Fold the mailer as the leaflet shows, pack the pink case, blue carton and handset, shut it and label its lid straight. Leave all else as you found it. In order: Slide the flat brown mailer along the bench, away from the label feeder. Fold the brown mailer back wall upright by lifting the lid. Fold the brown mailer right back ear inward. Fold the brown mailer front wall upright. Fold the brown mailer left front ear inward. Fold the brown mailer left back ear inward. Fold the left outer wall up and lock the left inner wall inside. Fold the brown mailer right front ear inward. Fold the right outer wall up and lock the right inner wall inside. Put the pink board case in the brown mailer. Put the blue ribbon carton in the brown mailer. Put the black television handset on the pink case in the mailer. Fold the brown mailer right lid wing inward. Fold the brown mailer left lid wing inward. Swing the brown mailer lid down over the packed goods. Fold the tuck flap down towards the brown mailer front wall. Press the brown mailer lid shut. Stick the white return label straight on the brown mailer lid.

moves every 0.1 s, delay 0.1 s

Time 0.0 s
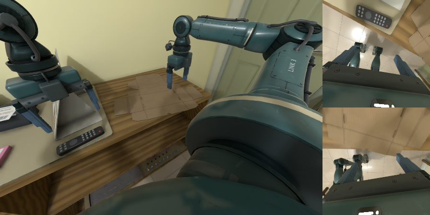C541 R516563367500600500568500573110e581516330 L435557304500600500569500572110e398521241 E454541

hold
R500497500 L500497500
R500490500e500490500 L500490500e500491500
R500482500e500482500 L500482500e500482500
R500477500e500478500 L500477500e500478500
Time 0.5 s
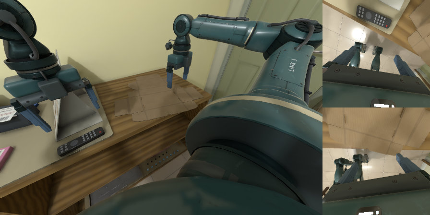C541 R516563367500600500568500573110e581516330 L435556304500600500569500572110e399520241 E454541

R500477500e500478500 L500477500e500478500
R500480500e500479500 L500480500e500479500
R500487500e501484500 L500487500e499484500
hold
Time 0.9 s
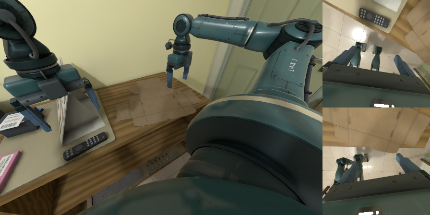C541 R516563367500600500568500573110e581516330 L435557304500600500569500572110e399520242 E454541

hold
hold
hold
hold
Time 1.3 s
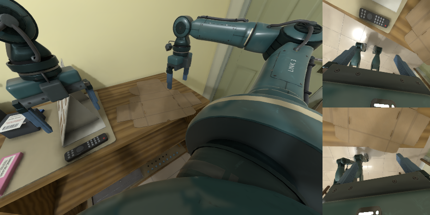C541 R516564367500600500568500573110e581516330 L435557304500600500569500572110e398521241 E454541

hold
B500498499
B500495498
B500491497
B500488496
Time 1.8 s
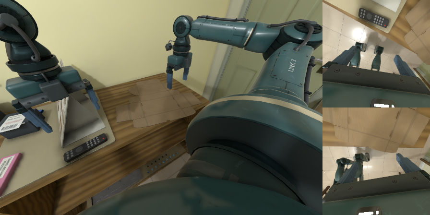C541 R516563367500600500568500573110e581516330 L435557304500600500569500572110e399521242 E454541

B500485494
B500482493
B500479493
B500476492
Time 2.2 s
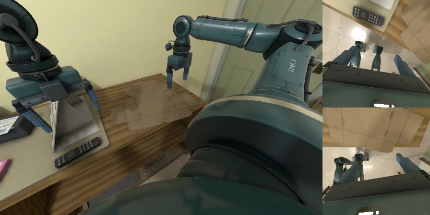C541 R516563367500600500568500573110e581516330 L435557304500600500569500572110e399521242 E454541

B500474490
B500472489
B500469489
B500467488
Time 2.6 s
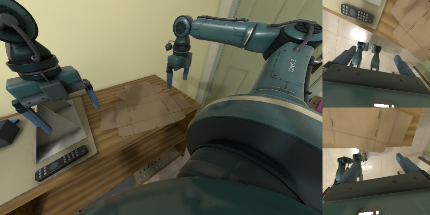C541 R516563367500600500568500573110e583516331 L435557304500600500569500572110e400521243 E454541

B500466488
B500465487
B499464487
B499462486
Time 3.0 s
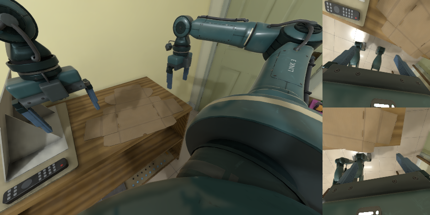C541 R516564367500600500568500573110e583516331 L435557304500600500569500572110e400521243 E454541

B500461486
B500462486
B500462486
B500462486
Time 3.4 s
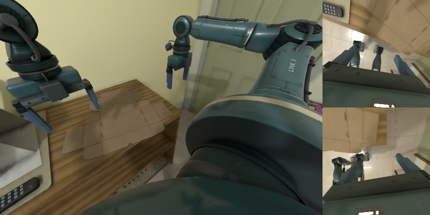C541 R516564367500600500568500573110e581516330 L435557304500600500569500572110e398521241 E454541

B500462486
B499463486
B499465487
B500466488
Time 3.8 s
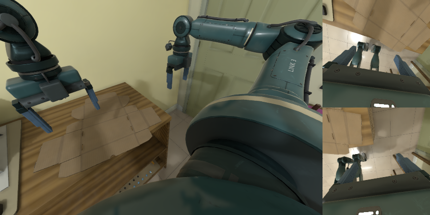C541 R516564367500600500568500573110e581516330 L435557304500600500569500572110e399521241 E454541

B500468488
B500469489
B500471490
B500474490
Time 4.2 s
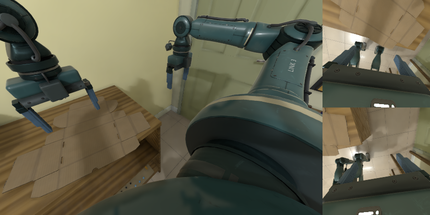C541 R516564367500600500568500573110e581516330 L435557304500600500569500572110e398521241 E454541

B500477491
B500479492
B500481493
B500484494
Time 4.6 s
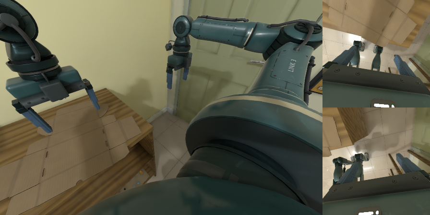C541 R516564367500600500568500573110e581516330 L435557304500600500569500572110e399521242 E454541

B500488496
B500491497
B500494498
hold
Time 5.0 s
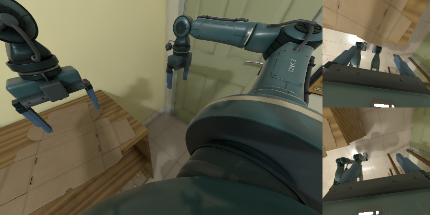C541 R516564367500600500568500573110e581516330 L435557304500600500569500572110e399521242 E454541

hold
hold
hold
hold
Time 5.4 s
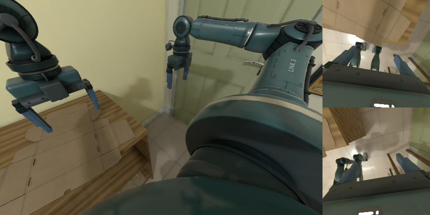C541 R516563367500600500568500573110e581516330 L435557304500600500569500572110e399521242 E454541

E505501
E525502
E557505
E590508
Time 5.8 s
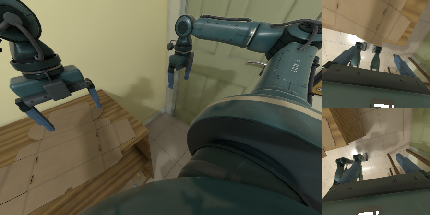C541 R520563366500600500570500571110e584516327 L438557306500600500571500570110e399521244 E455541

E614511
E624512
E617511
E594509
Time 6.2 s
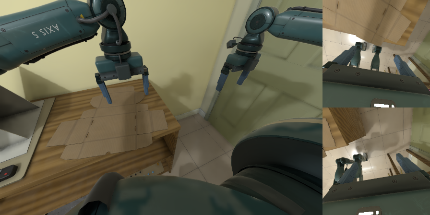C543 R577563344500600500594500534110e617515281 L476556324500600500594500533110e415520285 E481543

E559506
hold
hold
hold
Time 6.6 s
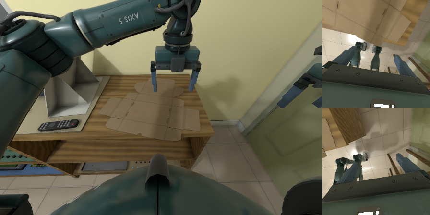C545 R609562313500600500600500502110e628515240 L507556326500600500600500501110e437519309 E499545

hold
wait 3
L501500499
L503501497498498498500
L507502494495496495500e497501500
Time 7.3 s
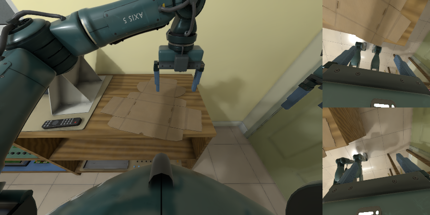C545 R610562311500600500600500501110e628515239 L509556325501600499600499501110e438519310 E500545

L511503491493494492500e496503501
L515502488490492490500e495505501
L519501485487490488500e494507501
L522498483484487486500e492508501
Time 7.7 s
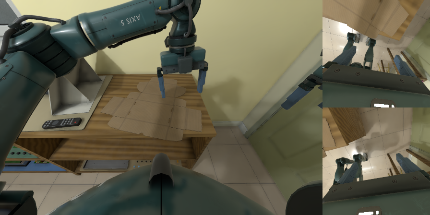C545 R610562311500600500600500501110e628515239 L514557321514598487599487512110e437521310 E500545

L525494481480484484500e492510502
L527489480476481484500e492511502
L529482481472478484500e490510501
L529475485468475483500e488511501
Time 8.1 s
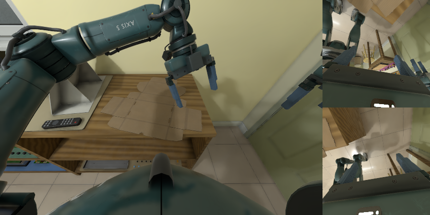C545 R610562311500600500600500501110e628515239 L526553313542583465586474543110e434524311 E500545

L528468491463474484500e488514501
L526461499458472485500e489514501
L523456510453471486500e487515500
L518455522448471487500e485516499
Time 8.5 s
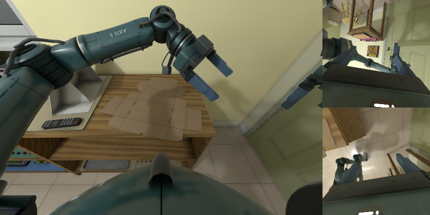C545 R610562311500600500600500501110e628515239 L539535311580537452550504587110e427531311 E500545

L511456536444471489500e486518499
L503462550441472490500e486518498
Re500501500 L495472561437473490500e485517497
L487486571434474490500e485517497
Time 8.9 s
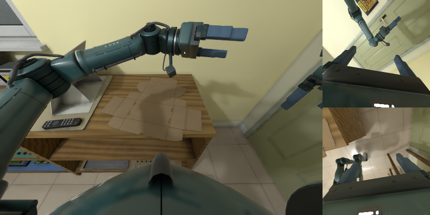C545 R610562311500600500600500501110e628515239 L541519332598489481520573565110e421538310 E500545

L479501576433476489500e485516496
L472518577432477489500e485516495
L466536574431477489500
L461551565432477488500
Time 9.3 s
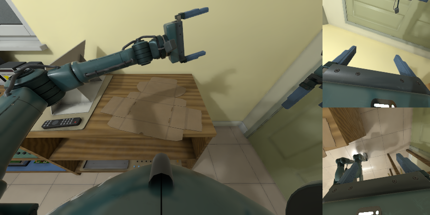C545 R610562311500600500600500501110e628515239 L529525365592482536527593476110e415545308 E500545

L457561554434477487500
L452565543436477486500
L449564531438476485500
L448560519441476485500e485507492
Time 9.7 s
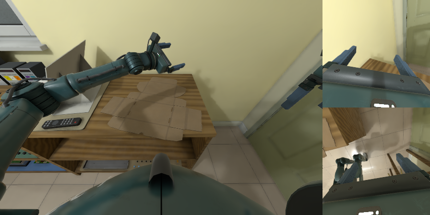C545 R610562311500600500600500501110e628515239 L508553385572518567561528426110e408552305 E500545

L449554508445476484500e484502492
L452548499449475485500
L457541491454477486500
L463535484458479488500
